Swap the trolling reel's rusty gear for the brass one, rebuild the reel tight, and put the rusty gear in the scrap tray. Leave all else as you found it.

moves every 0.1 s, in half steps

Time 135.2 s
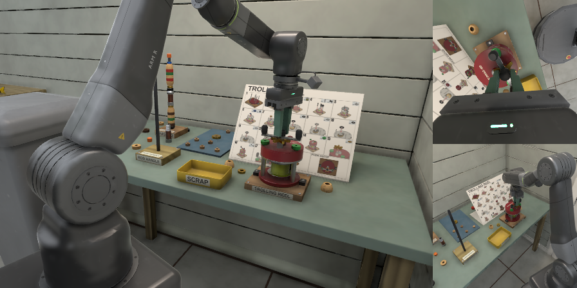C519 R546561450500600500436500423024e481460400

R500500500499380498500
R500500500499380498500
R500500500500380500500
R500500500500380500500
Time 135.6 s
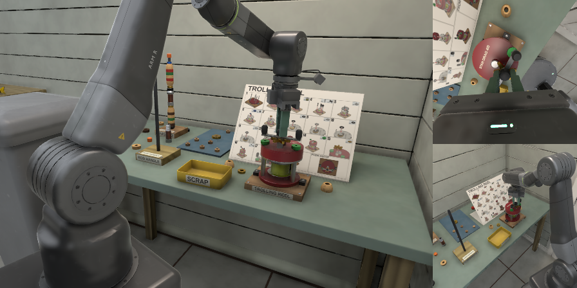C519 R546561450500600500521500402024e481460400

R500500500500380500500
R500500500500382500500
R500500500499382498500
R500500500499380498500
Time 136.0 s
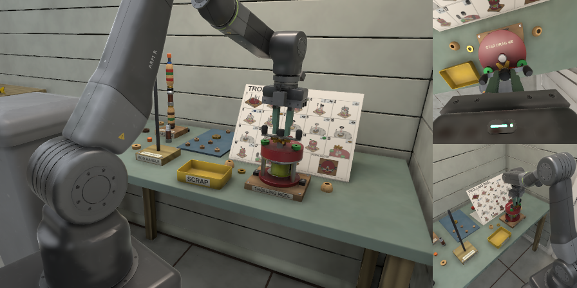C519 R546561450500600500589500455024e481460400

R500500500500380500500
R500500500500380500500
R500500500500380500500
R500500500500380500500
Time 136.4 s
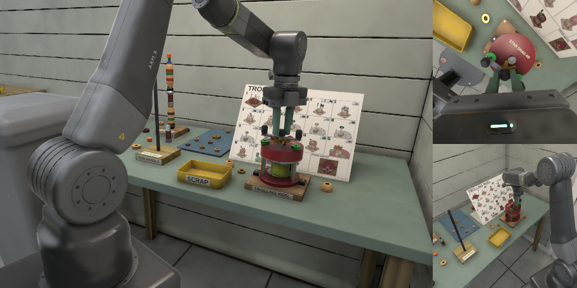C519 R546561450500600500591500542024e481460400

R500500500500382500500
R500500500500382500500
R500500500500380500500
R500500500500380500500
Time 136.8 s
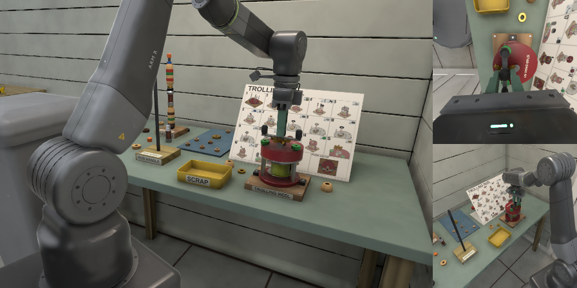C519 R546561450500600500524500597024e481460400

R500500500500380500500
R500500500500380500500
R500500500500388500510
R500500500500430500509
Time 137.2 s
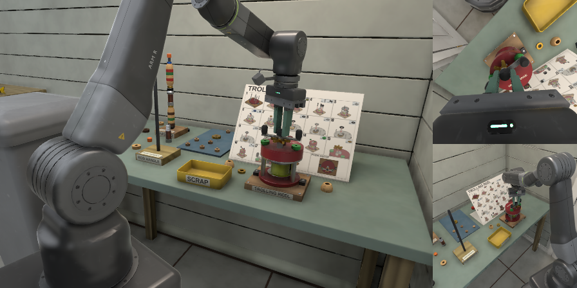C519 R546561450500600500450500587024e481460400

hold
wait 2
R499502498500500500500
hold
hold
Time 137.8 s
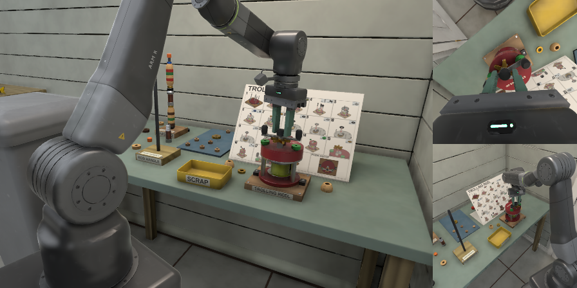C519 R546561450500600500441500581033e481460400

R499502498500550500500
R499502498500600500500
R499502498500618500500
R499502498500618500500
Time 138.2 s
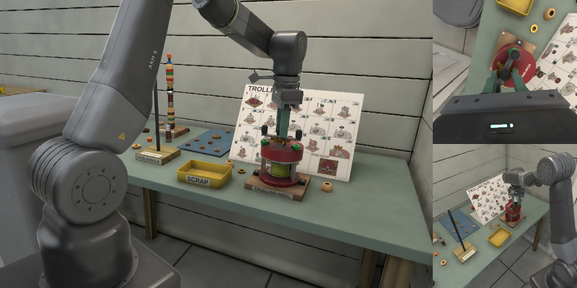C519 R546561450500600500495500600033e481460400

R498500501500618500500
R498500501500618500500
R499502498500620500500
R499502498500620500500
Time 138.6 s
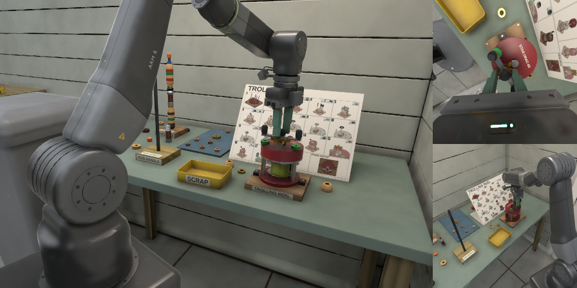C519 R546561450500600500575500566033e481460400

R500500500500618500500
R500500500500618500500
R499502498500618500500
R499502498500618500500
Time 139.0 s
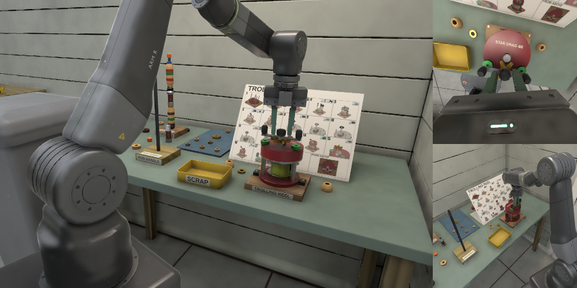C519 R546561450500600500596500472033e481460400

R499502498500620500500
R499502498500620500500
R500502500500618500500
R500500500500618500500
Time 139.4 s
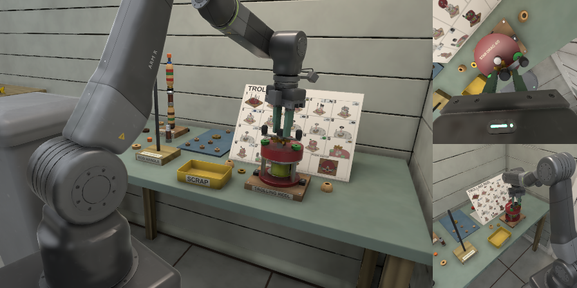C519 R546561450500600500548500413033e481460400

R499500498500618500500
R499500498500618500500
R499502498502620499500
R500502500502620499500
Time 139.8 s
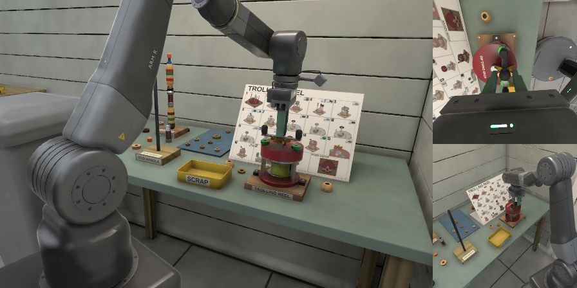C519 R546561450500600500452500412033e481460400

R498502501500618500500
R498502501500618500500
R499500498500618500500
R499500498500618500500
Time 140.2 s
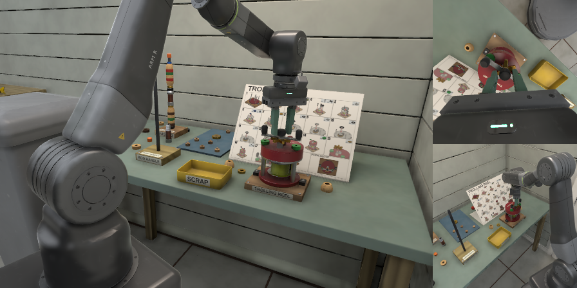C519 R546561450500600500402500482033e481460400

R499502498502618499500
R499502498502612499467
R499500498500572500500
R500502500500522500500
